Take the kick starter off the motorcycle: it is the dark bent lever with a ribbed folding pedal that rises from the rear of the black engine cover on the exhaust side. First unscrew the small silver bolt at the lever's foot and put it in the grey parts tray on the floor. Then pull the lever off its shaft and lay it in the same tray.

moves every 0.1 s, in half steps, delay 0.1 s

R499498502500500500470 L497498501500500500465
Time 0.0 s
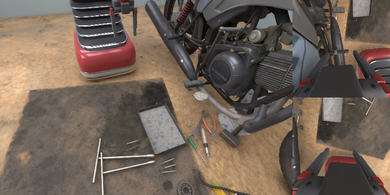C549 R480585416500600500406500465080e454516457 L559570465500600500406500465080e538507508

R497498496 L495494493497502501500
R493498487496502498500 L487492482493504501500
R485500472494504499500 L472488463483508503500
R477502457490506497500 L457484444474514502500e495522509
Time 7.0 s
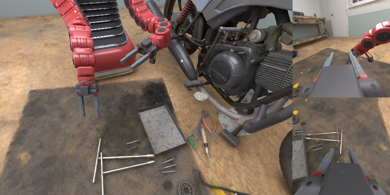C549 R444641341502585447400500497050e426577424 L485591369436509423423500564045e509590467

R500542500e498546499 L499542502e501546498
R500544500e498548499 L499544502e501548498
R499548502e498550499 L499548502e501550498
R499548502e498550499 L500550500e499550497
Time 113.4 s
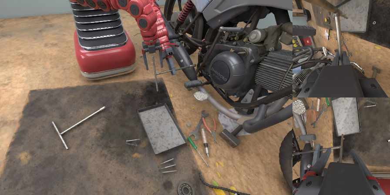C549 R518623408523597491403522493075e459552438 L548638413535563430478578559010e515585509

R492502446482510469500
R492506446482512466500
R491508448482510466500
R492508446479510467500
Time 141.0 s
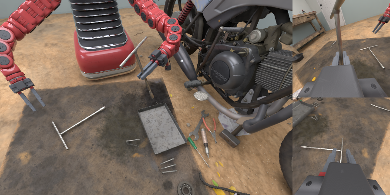C549 R374651358546574451426501433032e356581435 L497606369434524429433525570010e519582462

R481500506 L427486512504518536500
R492500503 L430486514503518533500
L440486512502516530500
L452488511502514526500
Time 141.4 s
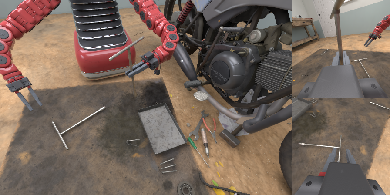C549 R370652359544575451426500433032e355580436 L482604371422508438438507578010e517582457

L464490509502510519500
L478490504502506510500
L489494503
L495496502501502503500
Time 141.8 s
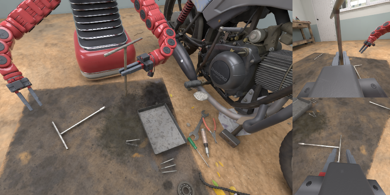C549 R370652359544575451426500433032e355580436 L477603372419501442442500581010e516581454

hold
hold
hold
hold
hold
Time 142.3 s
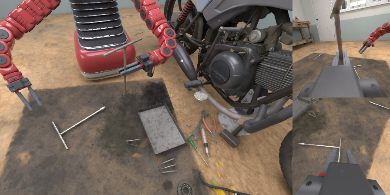C549 R370652359544575451426500433032e355580436 L477603372418501442442500582010e517580453

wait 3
R500500500 L502500501
R500508500e503510499 L502508501e499510497
R500520500e501524498 L500520500e498526499
R501534503e500538500 L499534502e496542503
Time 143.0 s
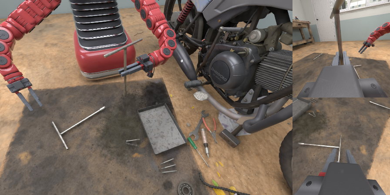C549 R370653359544575451426500433032e355580435 L477604372418501442442500582010e517580453

R502546501e504548497 L499546502e502542496
R500558500e507554495 L501558503e507538490
R500558500e505556494 L500558500e506538488
R500554500e505554496 L500554500e505542491
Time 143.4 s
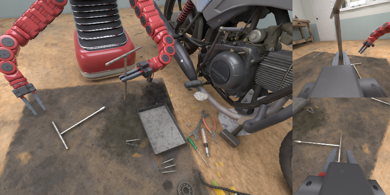C549 R370663359544575451426500433032e356589435 L477614373418500442442499581010e517588453

R500548500e503552499 L501546498499500497500e502548496
R500548500e501550498 L500546500e500550500
R499546502e501550498 L502544501e501546498
R499546502e503548499 L501544503e502544496
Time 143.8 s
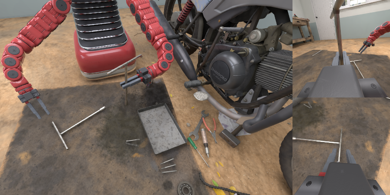C549 R370673359544575451426500433032e356599435 L477624372418501442442500582010e518597452

R500542500e500546500 L500540500e500546500
R500540500e500546500 L500540500e500548500
R502544501e503548499 L500544500e502546496
R500546500e503550499 L502544501e501548498
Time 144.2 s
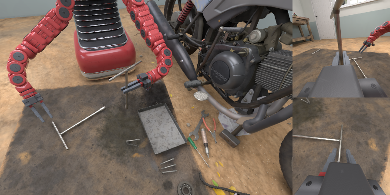C549 R370681359544575451426500433032e356607435 L477633372419501442442500582010e518606452

R500546500e501550498 L499544502e500550500
R500542500e500548500 L499542502e499550502
R500536500e498544504 L499534502e496554507
R500524500e495536504 L500522500e495548509
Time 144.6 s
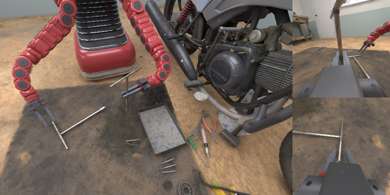C549 R370690359544575451426500433032e356616435 L477642372418501442442500582010e517615452

R500510500 Le497530505
L499502502
hold
hold
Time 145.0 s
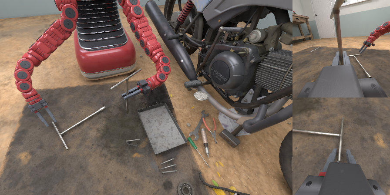C549 R370692359544575451426500433032e355621436 L477644372419501442442500581010e517621454

hold
R500500500
R503504499
R504506500
R505508498
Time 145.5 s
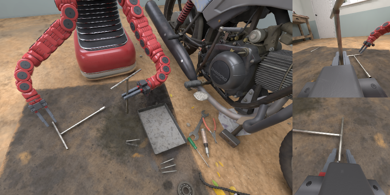C549 R371693359544575451426500433032e356621435 L477644372419501442442500581010e517621454

R505508498
R506510496
R505510498
R505510498
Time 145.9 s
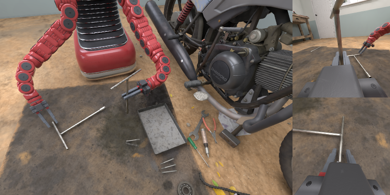C549 R372695358544575451426500433032e357622434 L477644372419501442442500581010e517621454

R505510498500500500500
R504508500
R503508499
R500506500
